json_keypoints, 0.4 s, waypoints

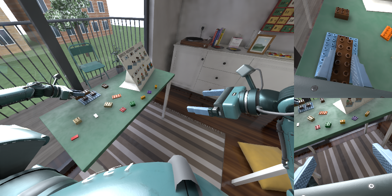R 426 -93 227, 45 69 -56, 85 -52 5, 110. L 482 593 66, 74 -27 -62, -33 -94 1, 30. Base. Camera 110 23 483, 72 21 -67, 28 -96 0
{"right": {"points": [371.4, -176.5, 294.3, 370.0, -59.7, 223.7, 481.1, -126.9, 229.9]}, "left": {"points": [392.8, 625.4, 139.7, 473.1, 569.4, 66.0, 489.9, 616.7, 65.4]}, "base": [0.0, 0.0, 0.000]}

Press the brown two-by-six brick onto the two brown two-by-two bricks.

{"right": {"points": [371.3, -176.6, 294.3, 369.9, -59.8, 223.8, 481.0, -127.0, 230.0]}, "left": {"points": [395.4, 623.2, 132.5, 481.3, 583.5, 58.1, 487.7, 602.5, 58.0]}, "base": [0.1, -0.2, 0.000]}
